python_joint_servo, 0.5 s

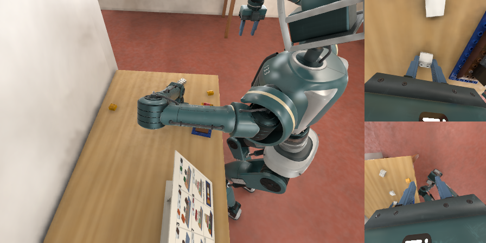R joints 128 68 -103 117 112 -103 96, 360 -299 308, 1 0 -100, -72 -70 0, 50. L joints 98 41 -125 109 86 -60 4, 409 185 22, 0 0 -100, -90 -44 1, 31. Torso joints 326. Base. Camera 1 650 815, 38 -48 -79, -77 -64 2
right.servo_j([2.227, 1.190, -1.793, 2.047, 1.958, -1.802, 1.677])
right.gripper.move(0.050)
left.servo_j([1.703, 0.708, -2.179, 1.906, 1.498, -1.042, 0.072])
left.gripper.move(0.031)
torso.move(0.326)
base.move(0.000, 0.000, 0.000)

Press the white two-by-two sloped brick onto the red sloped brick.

right.servo_j([2.227, 1.191, -1.793, 2.048, 1.958, -1.802, 1.677])
left.servo_j([1.746, 0.723, -2.155, 1.943, 1.531, -1.086, 0.076])
left.gripper.move(0.000)
